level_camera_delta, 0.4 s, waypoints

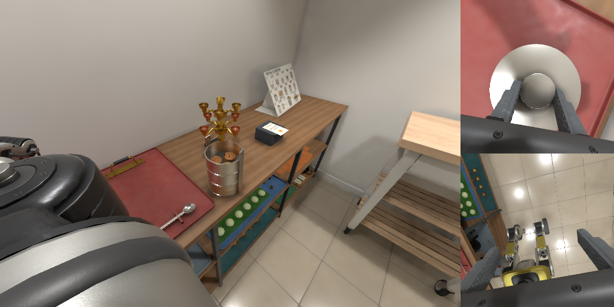R 348 60 32, 0 100 0, 71 0 -71, 110. L -603 451 285, -21 93 -31, -84 -1 55, 46. Base. Head 45 38. Camera 1313, 0 62 79, 100 0 0

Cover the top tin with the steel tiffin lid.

R500500500 L605465524499550499494 B500500500 E500500
